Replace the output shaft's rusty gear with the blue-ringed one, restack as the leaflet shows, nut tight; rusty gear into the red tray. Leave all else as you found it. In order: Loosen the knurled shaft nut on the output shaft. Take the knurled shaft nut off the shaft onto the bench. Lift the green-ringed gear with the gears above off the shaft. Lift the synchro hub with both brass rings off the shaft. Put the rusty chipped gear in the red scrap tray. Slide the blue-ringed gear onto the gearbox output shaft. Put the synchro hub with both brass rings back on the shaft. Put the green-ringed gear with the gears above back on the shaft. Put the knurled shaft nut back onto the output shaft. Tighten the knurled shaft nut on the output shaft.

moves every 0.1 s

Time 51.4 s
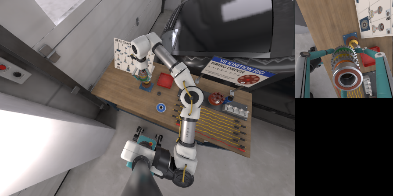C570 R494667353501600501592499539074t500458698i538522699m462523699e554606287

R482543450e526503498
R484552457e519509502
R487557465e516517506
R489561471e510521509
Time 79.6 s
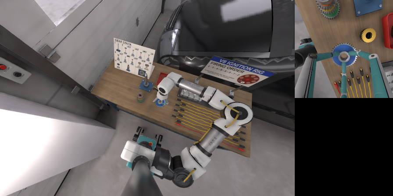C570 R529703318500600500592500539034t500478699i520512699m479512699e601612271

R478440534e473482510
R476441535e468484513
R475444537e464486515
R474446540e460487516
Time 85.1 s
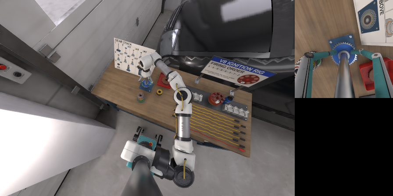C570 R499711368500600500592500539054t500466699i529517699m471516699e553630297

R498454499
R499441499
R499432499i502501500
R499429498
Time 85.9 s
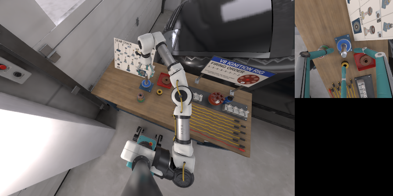C570 R500671368500600500592500539075t500456699i538522699m462522700e547615292

R537478474e547476485
R545501468e564481482
R545525468
R541540470
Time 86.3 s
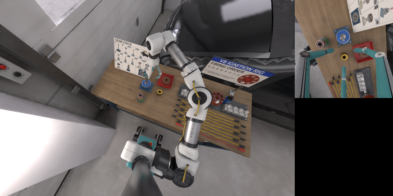C570 R514669359500600501592499539075t500456699i538522699m462522700e566607286

R534551474
R529557479
R524561482e537522495
R520562484e530523497
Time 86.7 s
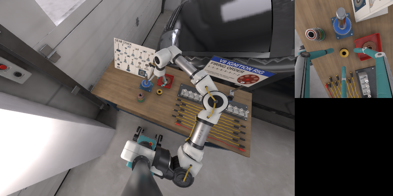C570 R524687352500600501592500539075t500456699i538522699m462522700e582612283

R517561486e525524499
R514558488e521524499
R511547490e515522502
R507535493e511519502
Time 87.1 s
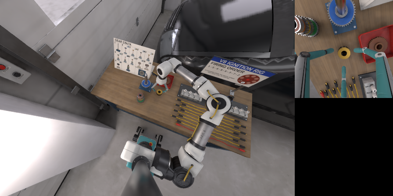C570 R530706347500600500592500539075t500456699i538522699m462522700e589618282

R504520496e506511501
R501510498e503507501
hold
hold
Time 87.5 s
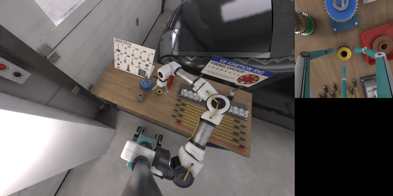C570 R531712347500600500592500539075t500456699i538522699m462522700e591621283

hold
hold
hold
R499508499
R499518499
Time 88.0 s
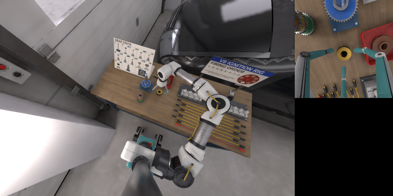C570 R531713347500600500592500539075t500456699i538522699m462522700e591621283

R499527499
R498530500t500503501i498499500m503499500
R498527499t500508501i493496500m508496500
R499521499t500512500i490494500m511494500
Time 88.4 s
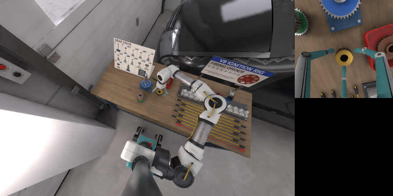C570 R531721347500600500592500539073t500457700i537522699m463521700e591626284

R499513499t500512500i490494500m511494500
Rt500513500i490494500m511494500
Rt500505499i493496499m507496498
Rt500516494i479488493m522487492
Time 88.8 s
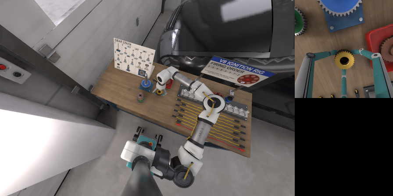C570 R531725347500600500592500539052t500469700i529517700m472517701e591628285

Rt500527490i464479486m536478485
Rt500531489i461478483m540477483
Ri462478485
R499497499t500529491
R499487499i462477484
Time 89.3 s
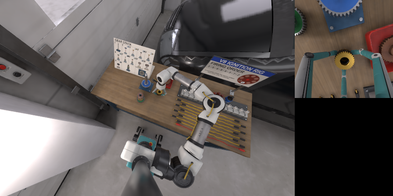C570 R531726347500600500592500539049t500470698i527516699m473516699e591628285

R498473500
R496453502e496478495
R493437503
R488429506
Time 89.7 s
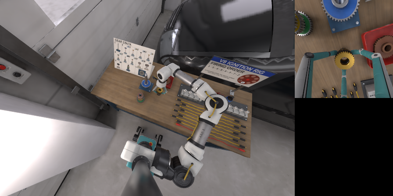C570 R530714347500600500592500539049t500470698i527516699m473516699e590622283

R484428508
R480429511
R477430514
R472432516e463479506
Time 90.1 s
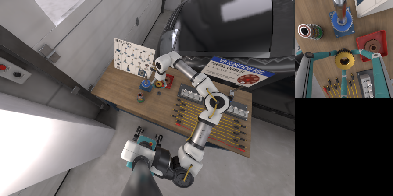C570 R525691351500600500592500539049t500470698i528516699m473516699e583613283

R469435518e455480508
R464439522500500500500
R459446525
R454463529
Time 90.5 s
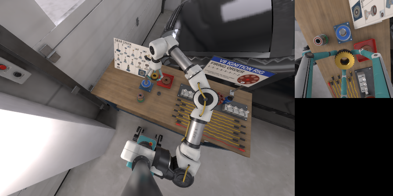C570 R514671359500600500592500539049t500470698i528516699m473516699e566608287

R453481530
R460498525
R471508517
R484508508
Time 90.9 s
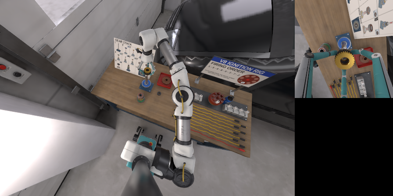C570 R501668367500600499592501539049t500470698i528516699m473516699e546613291

hold
R498499500i461478484
hold
hold
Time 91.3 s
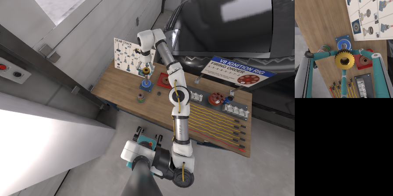C570 R499670368500600500592500539049t500470698i527516699m473516699e543615292

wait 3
R500497497
hold
hold
R500498498
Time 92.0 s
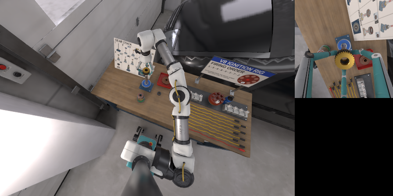C570 R499670368500600500592500539049t500470698i527516699m473516699e544615292

R500498498
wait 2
R499505497
R499514497
R499521497
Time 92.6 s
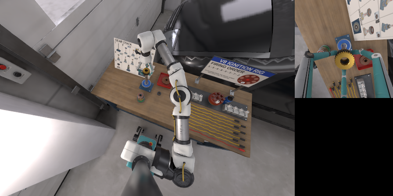C570 R499672368500600500592500539049t500470698i527516699m473516699e545615292

R499526498
R499535498
R500545499t500528492i461478483
R500557498
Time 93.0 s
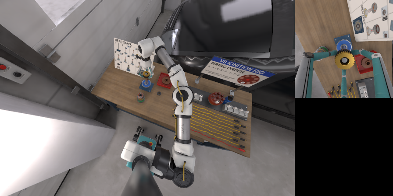C570 R499684368500600500592500539049t500470698i527516699m473516699e549619294

R499563498e511528509
R500558498e509525507
R500549498e506523506
R499535498e502518505
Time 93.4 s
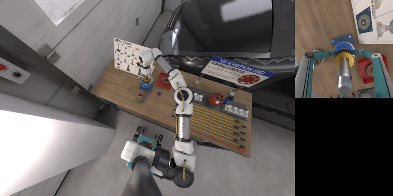C570 R499704368500600500592500539049t500470698i527516699m473516699e553626295

R499525498t500521495i470483489m531483489
R499514498t500507499i489494498m511494498
R500506498t500499500i501500500m499500500
Rt500499500i501501500m499500500
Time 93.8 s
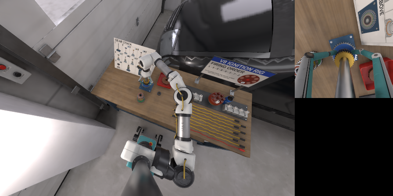C570 R499711368500600500592500539052t500469699i529517699m472517700e554630297

Rt500499500i501501500m498501500
Rt500498500i501501500m498501500
Rt500494500i504503500m495503500
Rt500490500i507504500m493504500
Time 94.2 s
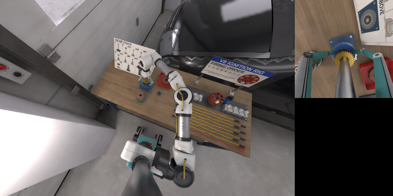C570 R499711368500600500592500539061t500464699i532519699m468519700e554630297

Rt500493501i506503500m494503500
Ri503501500
hold
R498499500
hold
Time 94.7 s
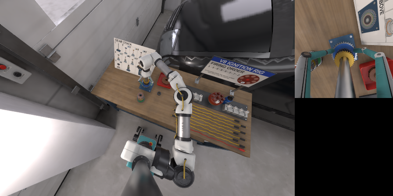C570 R499711368500600500592500539071t500458700i537521699m464521700e554630297

hold
hold
hold
R499487499t500494500i505503500m495503500
R499472499t500489500i509505500m490505500
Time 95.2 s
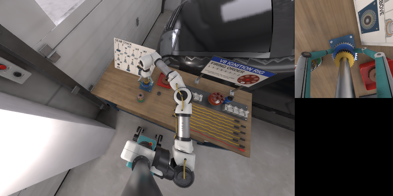C570 R499710368500600500592500539073t500457700i537522699m463522700e553630297

R499453499t500485500i513508500m487508500
R499441499
R498432499
R498429499i502501500m498501500
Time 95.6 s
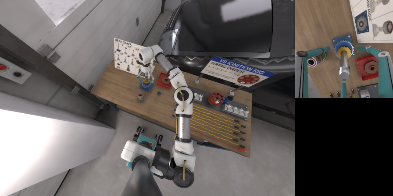C570 R499693368500600500592500539103t500442700i550529700m450529700e551622295

R499430498t500499500m499500500
R498435496
R494445484
R489458470
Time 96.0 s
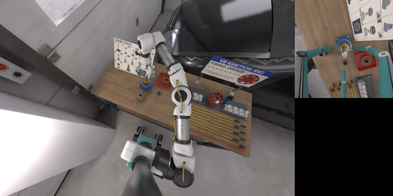C570 R499671367500600500592500539104t500442700i550529700m450529700e546614292

R483478454e522469484
R480497444
R479518442
R480534445
